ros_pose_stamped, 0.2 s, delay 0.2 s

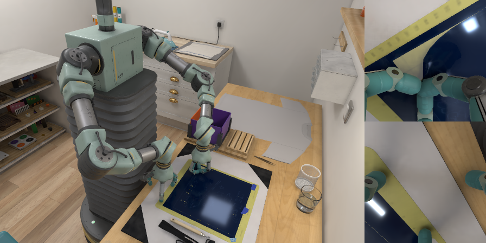R 375 -173 770, -5 1 -100, -46 89 4, 96, tips 0 -56 146, 50 29 147, -47 26 146. L 481 13 755, 0 0 -100, 100 -4 0, 1, tips 0 -1 132, 12 -7 129, -9 -5 133. Base. Camera 725 -817 1616, -32 77 -56, 91 42 5
right_pose: {position: {x: 0.3749, y: -0.1733, z: 0.7698}, orientation: {x: 0.236, y: -0.971, z: -0.013, w: 0.025}}
right_gripper: {position: 0.0956}
right_thumb: {thumb_x: 0.0000, thumb_y: -0.0565, thumb_z: 0.1464}
right_index: {index_x: 0.0498, index_y: 0.0285, index_z: 0.1470}
right_middle: {middle_x: -0.0466, middle_y: 0.0264, middle_z: 0.1464}
left_pose: {position: {x: 0.4807, y: 0.0130, z: 0.7545}, orientation: {x: -0.722, y: -0.692, z: -0.001, w: 0.000}}
left_gripper: {position: 0.0008}
left_thumb: {thumb_x: 0.0000, thumb_y: -0.0011, thumb_z: 0.1323}
left_index: {index_x: 0.0116, index_y: -0.0072, index_z: 0.1287}
left_middle: {middle_x: -0.0090, middle_y: -0.0054, middle_z: 0.1331}
base: {forward: 0.0000, left: 0.0000, turn_left: 0.000}

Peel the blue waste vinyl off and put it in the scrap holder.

right_pose: {position: {x: 0.3711, y: -0.1747, z: 0.7589}, orientation: {x: 0.239, y: -0.970, z: -0.012, w: 0.042}}
right_gripper: {position: 0.1014}
right_thumb: {thumb_x: 0.0000, thumb_y: -0.0573, thumb_z: 0.1467}
right_index: {index_x: 0.0502, index_y: 0.0286, index_z: 0.1469}
right_middle: {middle_x: -0.0526, middle_y: 0.0314, middle_z: 0.1479}
left_pose: {position: {x: 0.4846, y: 0.0101, z: 0.7613}, orientation: {x: -0.722, y: -0.692, z: -0.001, w: 0.001}}
left_gripper: {position: 0.0041}
left_thumb: {thumb_x: 0.0000, thumb_y: -0.0150, thumb_z: 0.1184}
left_index: {index_x: -0.0024, index_y: 0.0019, index_z: 0.1178}
left_middle: {middle_x: 0.0130, middle_y: 0.0078, middle_z: 0.1122}
base: {forward: 0.0000, left: 0.0001, turn_left: 0.000}
